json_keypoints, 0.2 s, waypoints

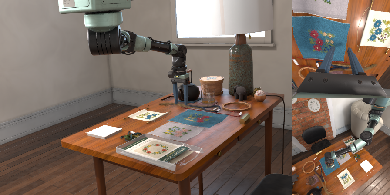R 613 98 814, 4 2 -100, -1 100 2, 43. Camera -685 -755 1254, 75 61 -25, 62 -78 -8
{"arm": {"points": [608.5, 96.5, 933.6, 613.4, 66.7, 813.2, 612.7, 129.9, 814.1]}}

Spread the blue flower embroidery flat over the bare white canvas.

{"arm": {"points": [614.8, 95.1, 912.0, 620.9, 64.0, 792.0, 621.5, 127.2, 792.3]}}
